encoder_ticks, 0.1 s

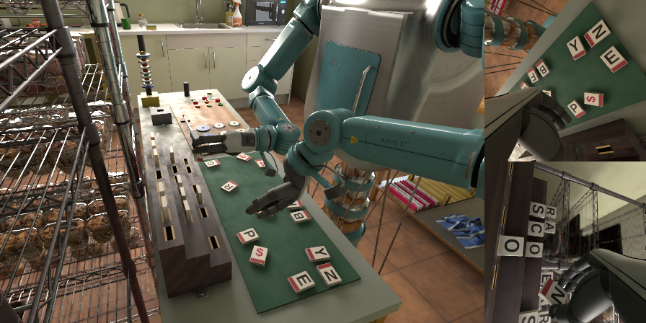R joints 42 12 -92 94 -59 -91 49, 485 -34 156, 80 -51 -31, 59 57 58, 28, tips 14 23 124, 21 66 125, 5 67 125. L joints 64 59 -88 126 53 -53 -93, 418 182 121, 79 -13 -60, 59 44 68, 38, tips 15 -20 125, 21 -73 126, 4 -73 126. Torso joints 352. Base. Camera 597 563 501, -30 -79 -53, -94 33 3
2526,2183,1001,3112,1378,1012,2601,28,14,23,124,21,66,125,5,67,125,2774,2721,1047,3479,2649,1444,984,38,15,-20,125,21,-73,126,4,-73,126,352,0,0,2048

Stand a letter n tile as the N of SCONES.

2556,2203,965,3103,1363,1041,2592,14,14,29,123,21,62,124,5,65,124,2819,2687,1027,3422,2784,1389,867,38,15,-21,125,21,-73,126,4,-73,126,352,0,0,2048
